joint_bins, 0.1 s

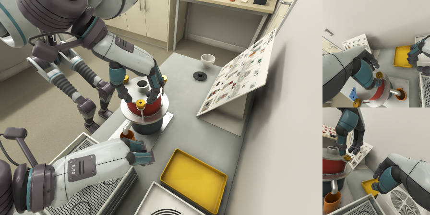R joints -39 115 70 83 153 -41 -51, 857 -357 180, 15 46 -88, 69 58 43, 15, tips 21 40 153, 30 76 154, 6 75 154. L joints 143 -3 -92 75 72 -106 110, 784 -227 241, 0 0 -100, -80 -60 0, 38, tips 22 -29 153, 34 -87 155, 9 -87 154. Torso joints 283. Base. Camera 978 -442 540, -31 55 -77, 86 50 1

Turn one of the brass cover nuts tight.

127 128 128 128 128 128 127 32 128 128 128 128 128 128 128 128 128 126 128 127 129 127 129 129 82 128 128 128 128 128 128 128 128 128 129 128 128 128
